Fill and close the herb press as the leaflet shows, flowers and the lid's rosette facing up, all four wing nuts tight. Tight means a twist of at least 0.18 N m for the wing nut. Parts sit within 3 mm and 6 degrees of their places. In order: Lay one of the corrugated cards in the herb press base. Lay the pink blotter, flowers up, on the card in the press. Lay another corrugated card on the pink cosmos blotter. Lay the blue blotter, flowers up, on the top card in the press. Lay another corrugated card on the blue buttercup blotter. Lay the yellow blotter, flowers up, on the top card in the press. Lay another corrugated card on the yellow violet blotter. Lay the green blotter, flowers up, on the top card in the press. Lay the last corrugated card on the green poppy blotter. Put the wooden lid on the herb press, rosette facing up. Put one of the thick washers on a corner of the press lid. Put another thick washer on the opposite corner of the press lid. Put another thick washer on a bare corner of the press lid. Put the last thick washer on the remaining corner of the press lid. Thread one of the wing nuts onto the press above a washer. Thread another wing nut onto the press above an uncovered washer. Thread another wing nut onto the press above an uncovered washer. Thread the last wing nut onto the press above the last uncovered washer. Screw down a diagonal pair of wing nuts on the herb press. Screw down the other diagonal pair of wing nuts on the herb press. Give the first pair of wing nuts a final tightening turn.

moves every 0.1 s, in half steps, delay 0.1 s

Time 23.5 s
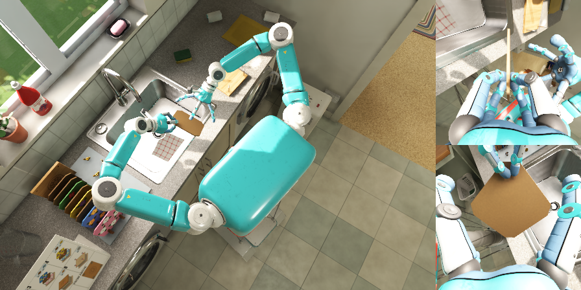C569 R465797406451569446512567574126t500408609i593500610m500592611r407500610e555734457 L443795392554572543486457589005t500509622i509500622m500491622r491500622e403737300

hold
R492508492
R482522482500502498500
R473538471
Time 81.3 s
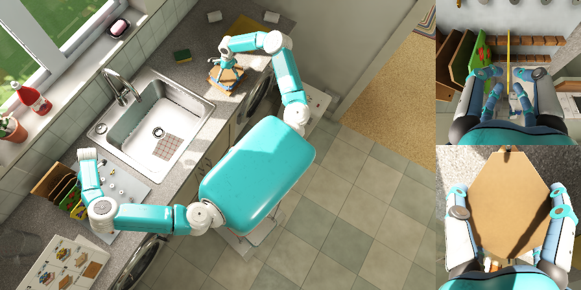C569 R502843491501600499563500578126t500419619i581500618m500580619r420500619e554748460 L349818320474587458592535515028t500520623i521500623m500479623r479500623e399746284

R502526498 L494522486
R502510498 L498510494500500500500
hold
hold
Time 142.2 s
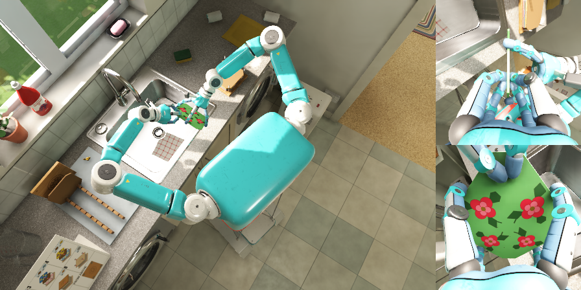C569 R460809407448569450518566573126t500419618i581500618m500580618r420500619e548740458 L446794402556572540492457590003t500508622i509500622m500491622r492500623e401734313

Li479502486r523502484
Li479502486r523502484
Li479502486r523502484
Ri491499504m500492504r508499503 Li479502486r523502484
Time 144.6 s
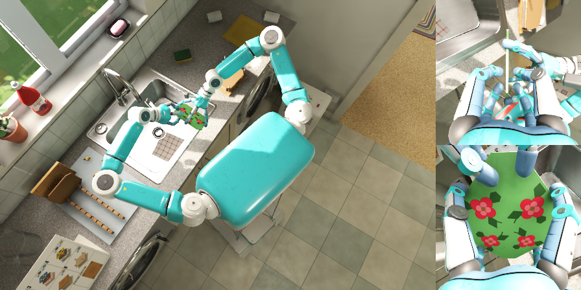C569 R459809406448569450518566573126t500419618i581500618m500580618r420500618e548740458 L446794402557572540492457590028t500520623i520500623m500479623r479500623e396753311

Rt500506503i491498504r509498504 L475460475
R502496498i491498504r509498504 L464444451498502502500
R504496502502500500500i491498504r509498504 L461436426494506506500
R513500520504502496500i491498504r509497504 L472444401490512508500
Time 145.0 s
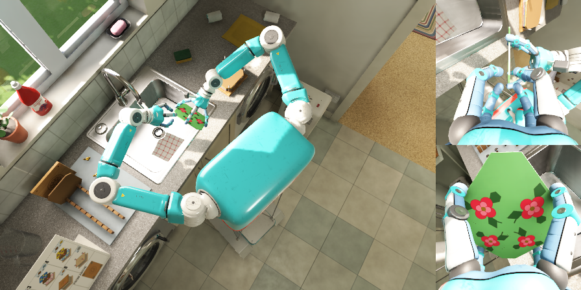C569 R459809407448569450518566573126t500419618i581500618m500580618r420500618e548740458 L439786395556573539494458590028t500520623i520500623m500479623r479500623e395753305

R524506541508504490500i491497504r509497504 L481454387486516511500
R537512567511508486500i491497504r509497504e530480503 L487460384486518511500
R548516588515510481500i491497504r509497504e536478503 L487460382484518511500
R554518600517510477500i491497504r509497504e538482502 L485460380484518513500
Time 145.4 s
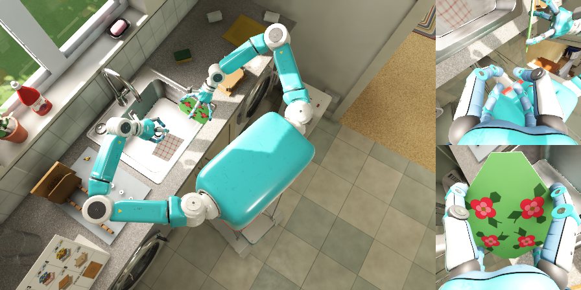C569 R464811415451575455525561575126t500419618i581500618m500580618r420500618e552737459 L435777374554579527505465593028t500520623i520500623m500479623r479500623e395746289

R556520604517510475500i491497504r509497504e534486503 L485460380484518513500
R556520604517510475500i491497504r509497504e528488501 L485460380484518511500
R554520602517510475500i491497504r509497504e522492501 L485460382484518511500
R554520604517510475500i491497504r509497504e516492499 L483462381484518511500
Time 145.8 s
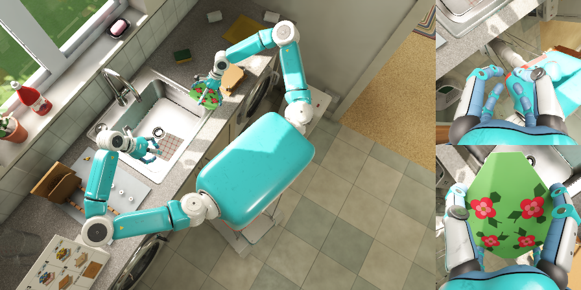C569 R478817441465589470542543580126t500419618i581500618m500580618r420500618e560734459 L431768345549587509522477595028t500520623i520500623m500479623r479500623e399740271

R554520604519510475500i491497504m501492503r509497504 L479468381484520511500
R556520604519510475500i491497504m501492503r509497504 L471480379484520513500
R554520604517510477500i491497504m501492503r509497504 L461494383484520513500
R554522604517510477500i491497504r509497504 L452510390482518513500
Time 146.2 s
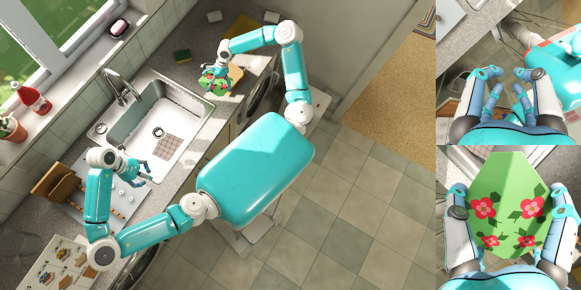C569 R490822464480597484554524581126t500419618i581500618m500580618r420500618e563734459 L425763318541591494536490593028t500520623i520500623m500479623r479500623e407736255

R550520592517510477500i491497504r509497504e488506500 L450518404484516511500
R530512557511506486500i491497504m501493504r509497504 L468516441490512506500
R513504525506502494500i491497504m501493504r509497504 L483510473494506504500
R509504514i491497504m501492504r509497504 L489506486496504502500
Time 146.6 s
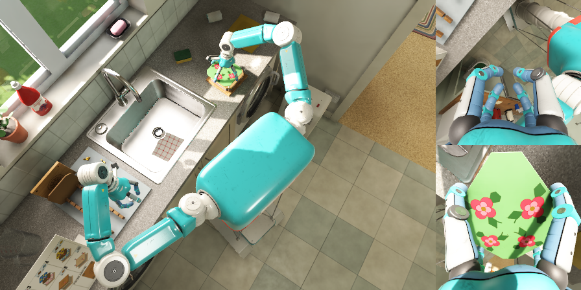C569 R499826481492600494560509579126t500419618i581500618m500580618r420500618e561735460 L416766302534592482546500589028t500520623i520500623m500479623r479500623e415735243

R506504512502502498500i491497504m501492504r509497504 L490506488498502502500
R506502512504502496500i491497504m501492503r509497504 L491506486498502502500
R506502510i491497504m501492503r509497504 L491506484498502502500
R508502512502502498500i491497504m501492503r509497504 L489506484498502502500
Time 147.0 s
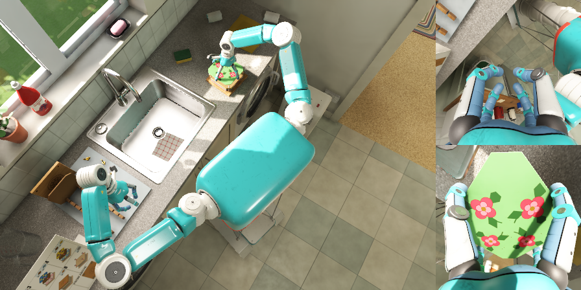C569 R500827483494600496561507579126t500419618i581500618m500580618r420500618e561736460 L414768299533592480548502588028t500520623i520500623m500479623r479500623e416735242

R508502512502502498500i491497504m501492503r509497504 L491504486498502502500
R508502512502502496500i491497504m501492504r509497504 L492504488498504502500
R506502512502500496500i491497504m501492504r509497504 L491506486498504502500e510492496
R506502512504500498500i491497504m501492504r509497504 L489506486498502502500e512490496
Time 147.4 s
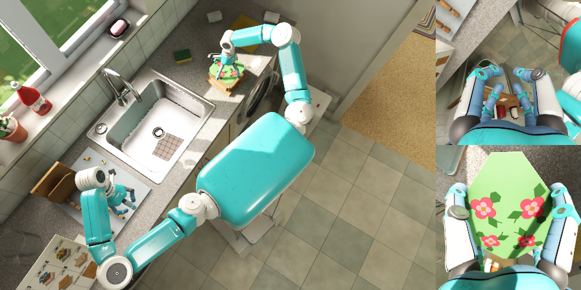C569 R502828487497600498562504578126t500419618i581500618m500580618r420500618e560737460 L411770296531592477550505587028t500520623i520500623m500479623r479500623e418734241

R508502512504502498500i491497504m501492503r509497504 L489506484496502502500
R508504512i491497504m501492503r509497504 L489506482496504502500
R506516512502502498500i491497504m501492503r509497504 L470520461494508506500
R506530512502502496500i491497504m501493504r509497504 L445540434490512508500
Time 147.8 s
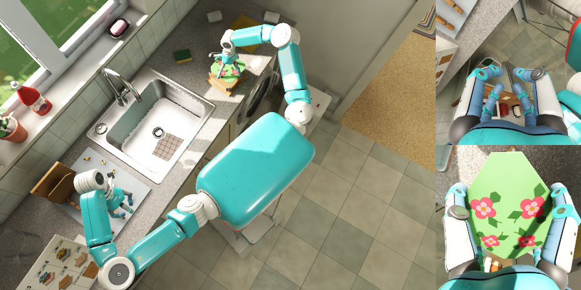C569 R503830489499600499563501578126t500419618i581500618m500580618r420500618e560738460 L408772292529592474552507585028t500520623i520500623m500479623r479500623e420733240

R506524506i491497504m501493504r509497504 L433550417486516511500
R502508502i491497504m501492504r509497504 L430552413486518513500
Ri491497504m501492503r509497504 L430552413486518513500
R500498498i491497504m501492503r509497504 L428552413484518513500
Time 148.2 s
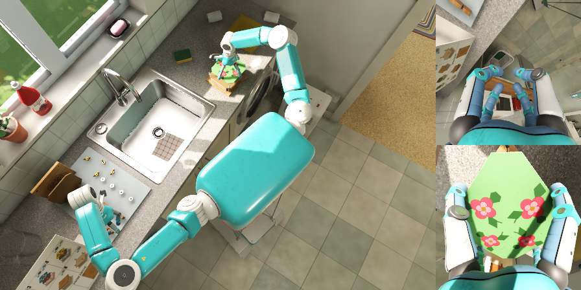C569 R504834491500600500564500577126t500419618i581500618m500580618r420500618e558742461 L393783274518591463560520577028t500520623i520500623m500479623r479500623e427728236

Ri491497504m501492503r509496504 L431550417486516511500
Ri491496504m501493503r509496504 L435548421486516511500
Ri491496504m501493503r509496504 L449536436488514510500
Ri491496504m501493503r509496504 L464524455492510508500
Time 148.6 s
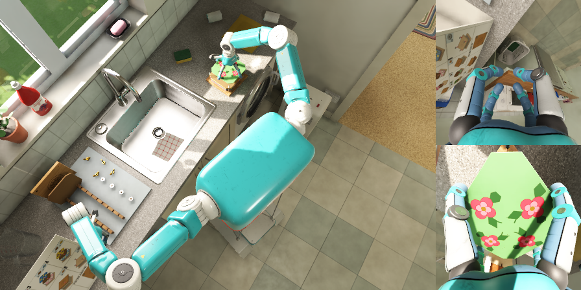C569 R504834491500600500564500577126t500419618i581500618m500580618r420500618e558742461 L378794256506588452567532567028t500520623i520500623m500479623r479500623e428727236

Ri491496504m501492504r509496504 L481512477
Ri491496504m501492504r509496504 L496504492
Ri491496504m501492504r509496504
Ri491496504m501492503r509496504
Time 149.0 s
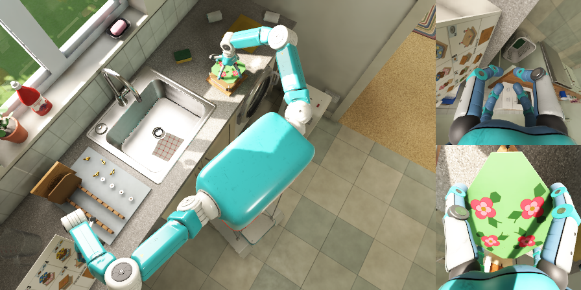C569 R504834491500600500564500577126t500419618i581500618m500580618r420500618e558742461 L375797252502587450568535564028t500520623i520500623m500479623r479500623e428727236

Ri491496504m501492503r509496504
Ri491496504m501493503r509496504
Ri491496504m501493503r509496504 L500498500
Ri491496504m501493503r509496503 L500498502
Ri491496504m501493503r509496503
Ri491496504m501492504r509496504
Ri491496504m501492503r509496504
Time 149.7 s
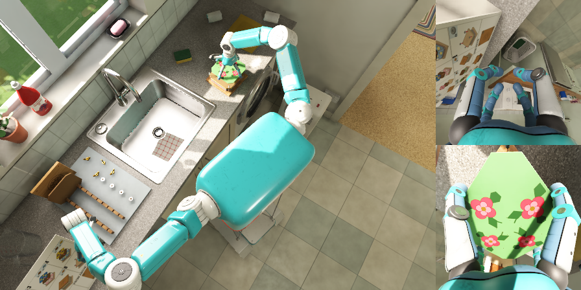C569 R504834491500600500564500577126t500419618i581500618m500580618r420500618e558742461 L375797252502587450568535564028t500520623i520500623m500479623r479500623e428727236

Ri491496504m501492503r509496504
R502502498i491496504m501492503r509496504
R502516498500502500500i491496504m501493504r509496504
R500532496500504500500i491496504m501493504r509496504
R500542498i491496504m501492504r509496504e484520501
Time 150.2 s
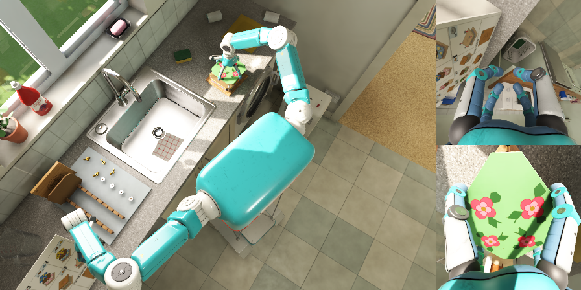C569 R504837491500600500564500577126t500419618i581500618m500580618r420500618e558743461 L375797252502587450568535564028t500520623i520500623m500479623r479500623e428727236

R500540498i491496504m501492503r509496504 Le500506496
R500532498t500507503i488500505m500488505r511500505
R502518500t500500501i501500501m500501501r498500501
Rt500501501
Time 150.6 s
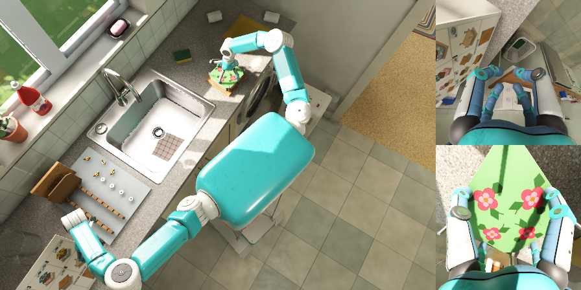C569 R504844490500600500565500576126t500424621i573500621m500573621r428500622e555747462 L375797252502587450568535564028t500520623i520500623m500479623r479500623e428728236

Rt500500501i503500500m500503500r496500499
Rt500501501
R500498500500500500500m500499500r500500499
Rt500502501m500499500
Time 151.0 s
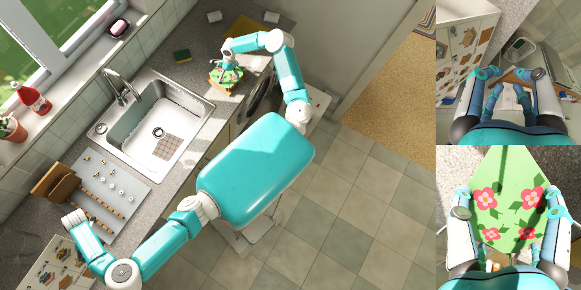C569 R504844491499600500565501576126t500423621i576500621m500577621r424500621e556747462 L375797252502587450568535564028t500520623i520500623m500479623r479500623e428728236

hold
hold
hold
R502492500
R502484500i499500501r500500501
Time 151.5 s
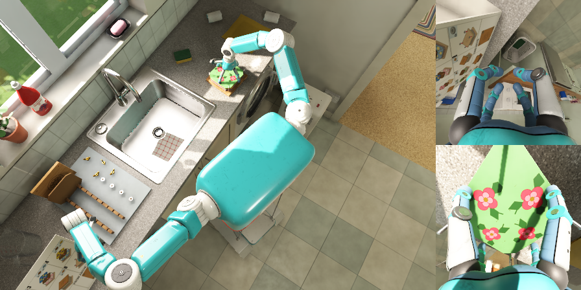C569 R504844490498600500565501576126t500424622i577500621m500575621r424500621e556747462 L375797252502587450568535564028t500520623i520500623m500479623r479500623e428728236

hold
R500492500i499500500
Rt500500499
hold
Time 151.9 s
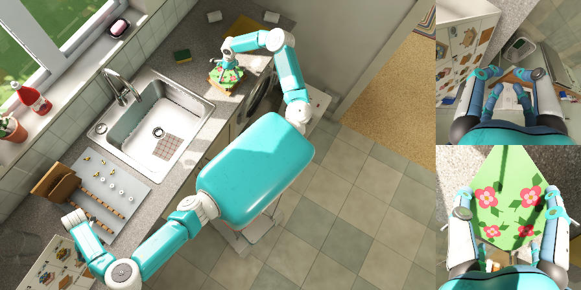C569 R504842491499600500565501576126t500425622i576500622m500575621r424500622e556746462 L375797252502587450568535564028t500520623i520500623m500479623r479500623e428728236

hold
Rt500499500
R500490498t500491495i508500495m500508495r492500495
R498476498t500483489i517500489m500517489r484500489
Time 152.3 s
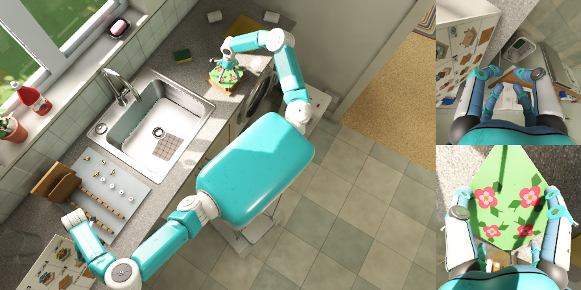C569 R504842491499600500565501576126t500425621i576500621m500575621r424500622e556746462 L375797252502587450568535564028t500520623i520500623m500479623r479500623e428728236

R496458498t500484489r484500489
R494444498
R492442498500500502500i505500496m500505496
R494452500t500499499
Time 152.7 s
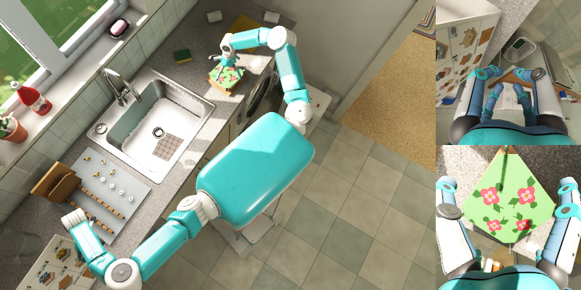C569 R503835491499600500565501576126t500408611i591500612m500591612r409500612e557742461 L375797252502587450568535564028t500520623i520500623m500479623r479500623e428728236

R498468500
hold
hold
hold
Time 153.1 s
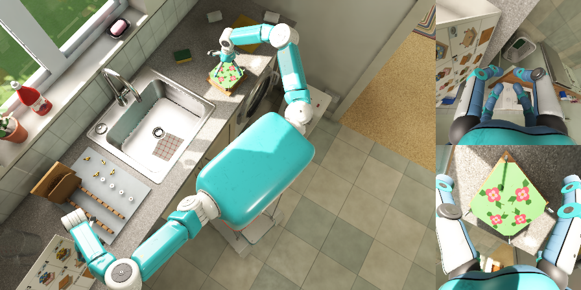C569 R502828491498600500565501576126t500407609i592500610m500592610r407500611e559739460 L375797252502587450568535564028t500520623i520500623m500479623r479500623e428728236

hold
hold
hold
hold
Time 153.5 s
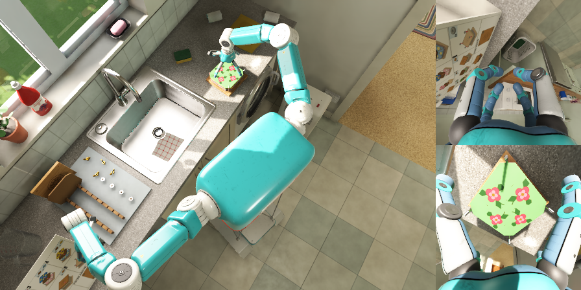C569 R502828491498600500565501576126t500407609i592500610m500592611r407500610e559739460 L375797252502587450568535564028t500520623i520500623m500479623r479500623e428728236

B499500496
B494500484
B489500465
R508494496 L504496498 B484500451
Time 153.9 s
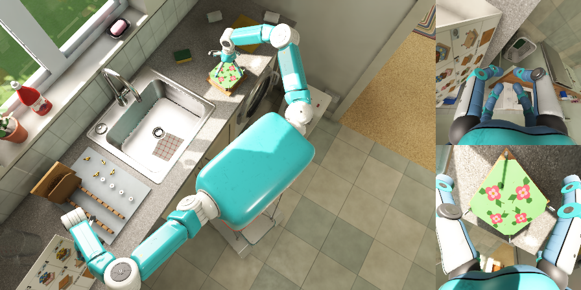C569 R505828491498600500566501575126t500407609i592500610m500592611r407500610e562739459 L373797254501587450569535563028t500520623i520500623m500479623r479500623e427728236

B480498441
R502498500 L500498502 B479497435
B480496429
R502498502 B482495430
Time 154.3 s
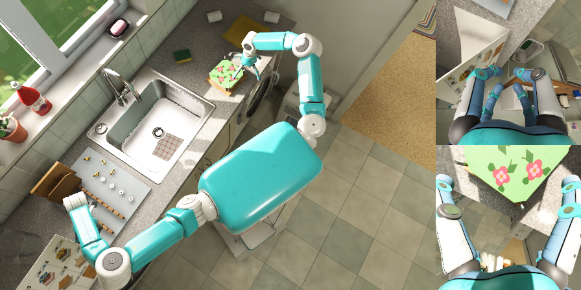C569 R532828485498600501576501565126t500407609i592500610m500592611r407500610e584739446 L368797270494587451577535553028t500520623i520500623m500479623r479500623e418728245

B486493440
B490492453
R498500501 B496491468
L500498500 B499490472
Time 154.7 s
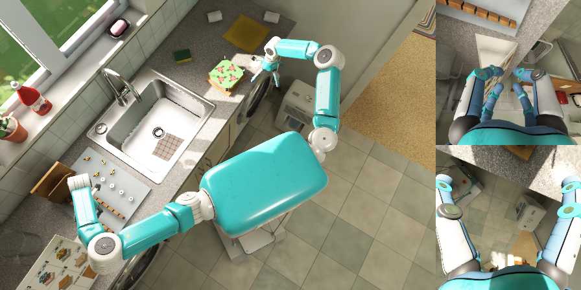C569 R556827477498600501584501554126t500407609i592500610m500592611r407500610e602739432 L365797286488587452584535542028t500520623i520500623m500479623r479500623e411728255

R499500503 B500490466
B501489452
B501488442
B501486440
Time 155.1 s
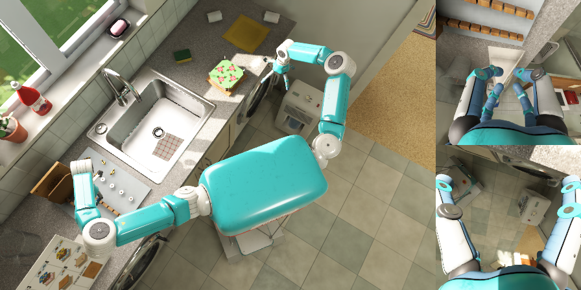C569 R572828474498600501589501545126t500407609i592500610m500592611r407500610e613739424 L362797303483587454588535533028t500520623i520500623m500479623r479500623e404728267

R500498500 L499500503 B501485440
B501484450
B500482468
R498498501 L499498496 B500480485
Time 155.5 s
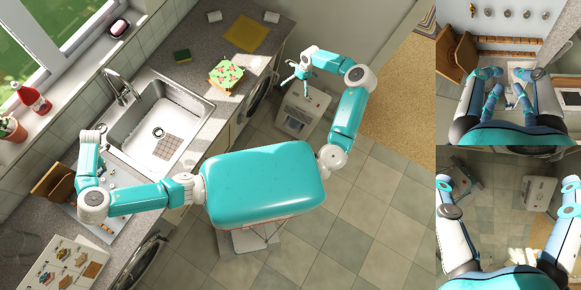C569 R596828465498600501596501529126t500407609i592500610m500592611r407500610e628739409 L361797333475587457592535517028t500520623i520500623m500479623r479500623e396728291

hold
hold
R500496497 L501496494
hold
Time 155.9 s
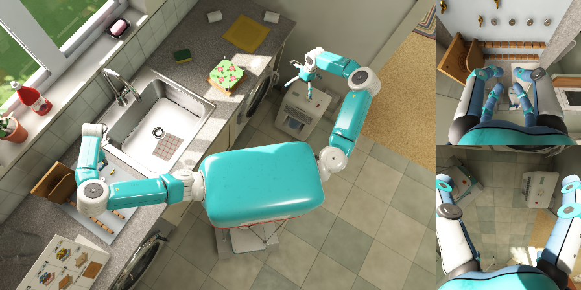C569 R600828464499600501596501526126t500407609i592500610m500592611r407500610e630739407 L361797338474587458592535515028t500520623i520500623m500479623r479500623e395728294

hold
R499498498
hold
hold
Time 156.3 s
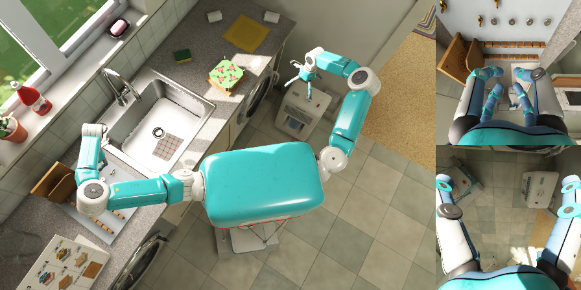C569 R600828464499600501596501526126t500407609i592500610m500592611r407500610e630739407 L361797338474587458592535515028t500520623i520500623m500479623r479500623e395728294

hold
L487488502 B500500500
L469474505
L445462513
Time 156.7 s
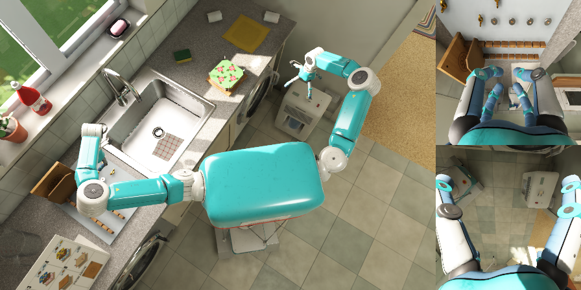C569 R599828464499600501596501527126t500407609i592500610m500592611r407500610e630739407 L360796338474587458592535515028t500520623i520500623m500479623r479500623e395728294

L425460516
L408476520
L399502522
L407538519
